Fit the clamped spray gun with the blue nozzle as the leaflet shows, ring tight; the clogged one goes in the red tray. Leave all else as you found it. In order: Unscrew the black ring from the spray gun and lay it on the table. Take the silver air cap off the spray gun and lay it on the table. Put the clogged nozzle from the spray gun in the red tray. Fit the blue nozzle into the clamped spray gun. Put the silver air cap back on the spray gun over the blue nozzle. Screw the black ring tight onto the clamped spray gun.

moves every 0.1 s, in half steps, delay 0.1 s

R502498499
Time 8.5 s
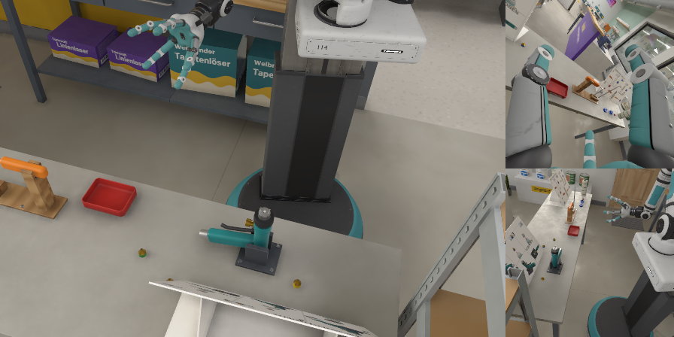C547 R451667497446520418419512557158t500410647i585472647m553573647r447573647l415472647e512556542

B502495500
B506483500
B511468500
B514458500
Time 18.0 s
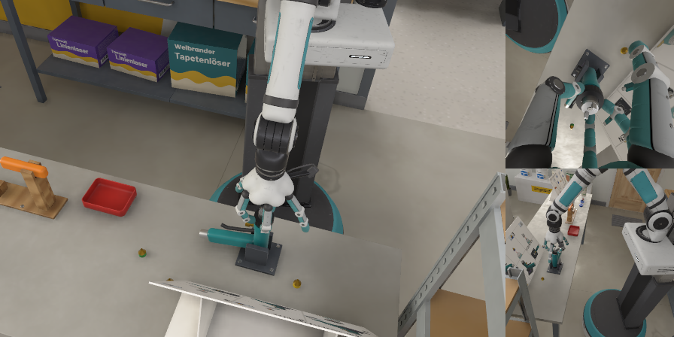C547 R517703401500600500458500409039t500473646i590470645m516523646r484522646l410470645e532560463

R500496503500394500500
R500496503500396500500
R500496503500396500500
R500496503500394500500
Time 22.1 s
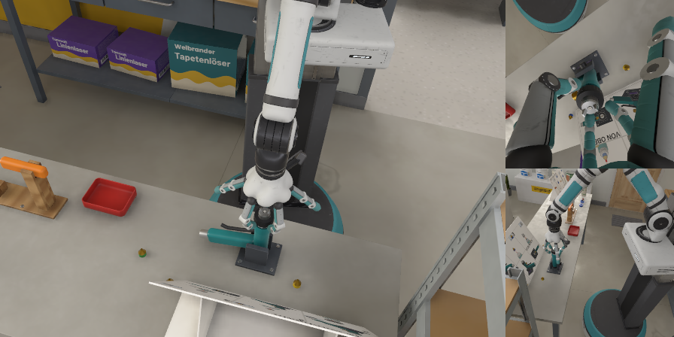C547 R517702401500600501463500407055t500465646i612463630m521529646r479529646l388463630e532560463

R500498503497604500500
R500498503500604500500
R498498501500604500500
R498498501500606500500
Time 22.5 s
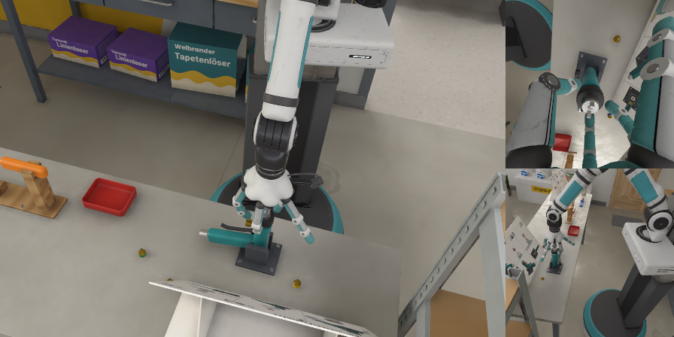C547 R517702401500600500412500452055t500465646i612463630m521529646r479529646l388463630e532560463

R500498503500606500500
R500498503500604500500
R500500503500604500500
R498500501500604500500
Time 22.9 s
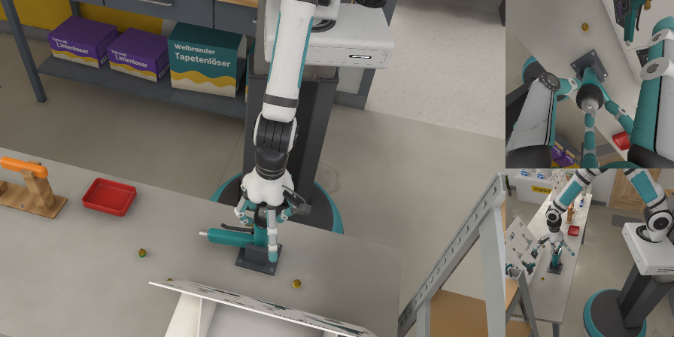C547 R517702401500600500408500538055t500465646i612463630m521529646r479529646l388463630e532560463

R498498501498604501500
R500498503498604501500
R500498503499602498500t500501500m500499500
R500498503499584498500t500504500m498496500r502497500
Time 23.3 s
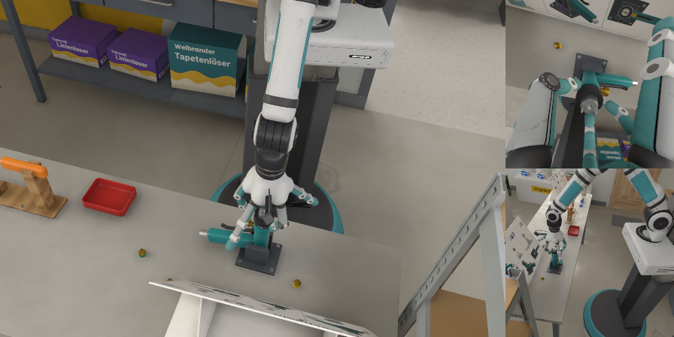C547 R517703401500600500453500588055t500465646i612463630m521529646r479529646l388463630e532560463

R498498501500560500500t500504500m496494500r504494500
R500498500500532500500t500504500m497497500r505493500
Rt500504500m497497500r502497500
R500498503t500504500m498497500r503497500
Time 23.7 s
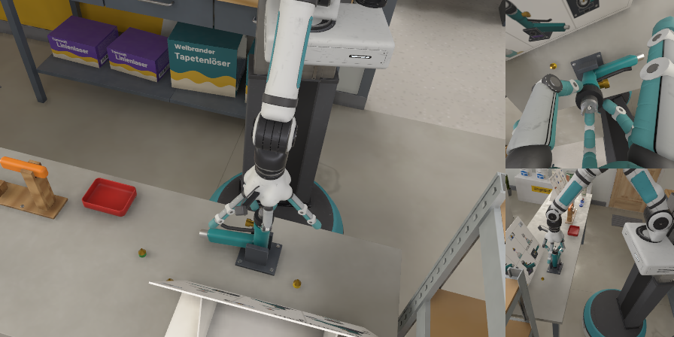C547 R517702400500600500499500600045t500469646i612463630m518524646r482524646l388463630e531560463

R500498503500500500500t500502499m499498499r501498499
Rt500513494i498501502m493490495r508490495l502501502
Rt500523487i495502504m487483489r513482489l505502504
R498498501500496500500t500526484i494502505m485481487r514480487l506502505
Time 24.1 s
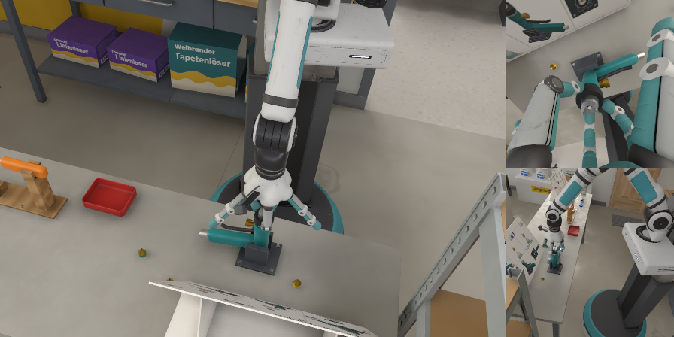C547 R518703401500600500499500600039t500473646i610464631m516522646r484522646l390464631e532560463

R498498501500476500500t500526485i494502505m486481488l506502505
R500496503498452501500i494502505r514480488l506502505
R500496503498426501500t500526485i494502505m486479487r515479487l506502505
R500496503500406500500i494502504l506502504
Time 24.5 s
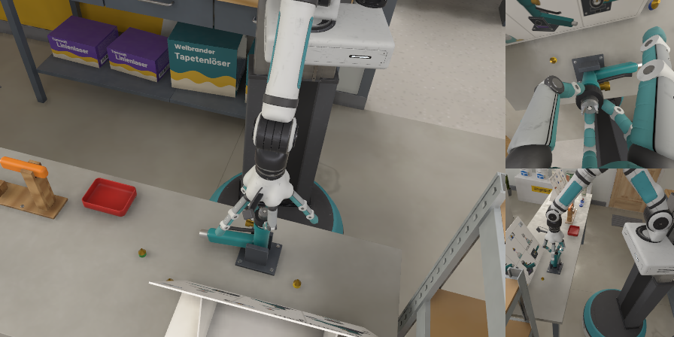C547 R517703401500600500466500594038t500473645i603467637m515522645r484522646l397467637e532560463

R498496501500398500500i494502504r515480487l506502504
R498496501500396500500
R500496503500394500500i495502503m487480488l505502503
R500496503500394500500
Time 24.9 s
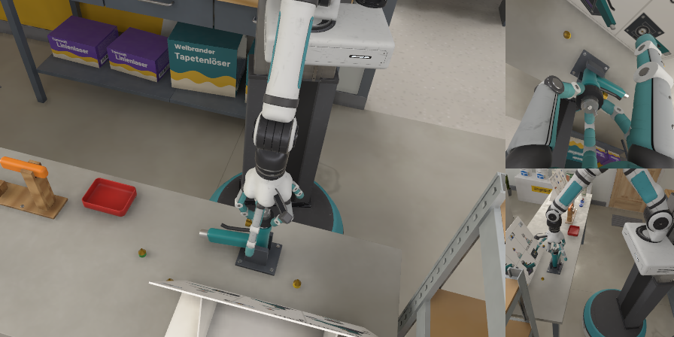C547 R517703401500600500414500551038t500473645i598468641m515522645r484522646l402468641e532560463

R500496503500396500500
R498496501500396500500t500525486i497501502l503501501
R498496501500396500500
R500496503500396500500r514480487l503501501
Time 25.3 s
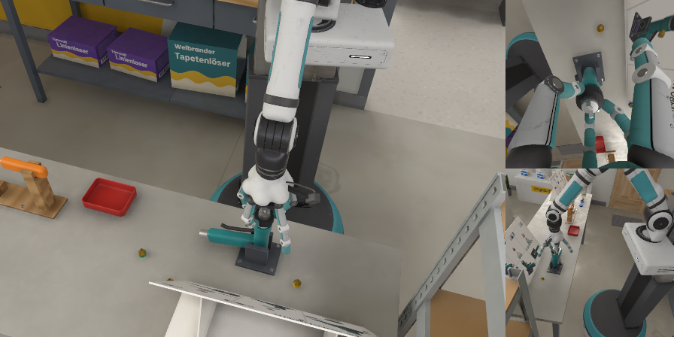C547 R517702401499600500403499475038t500473645i594470643m516522646r484522646l407470643e532560463

R500496503502394499500l504501502
R500496503502394499500i500499499
R500496503500396500500
R500496503500396500500
